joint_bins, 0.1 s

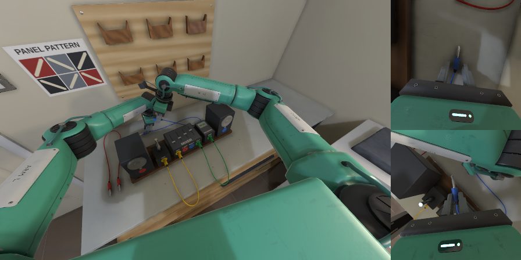R joints 78 22 -75 92 -100 81 -3, 622 19 203, 11 32 -94, 95 -33 -1, 14. L joints 78 6 -96 45 -105 92 143, 736 120 32, -7 33 -94, 98 20 -1, 32. Torso joints 646. Base. Camera 133 -22 635, 64 -18 -75, -28 -96 0

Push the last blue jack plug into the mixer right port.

128 128 128 128 128 128 128 1 127 128 128 127 128 127 127 73 128 128 128 128
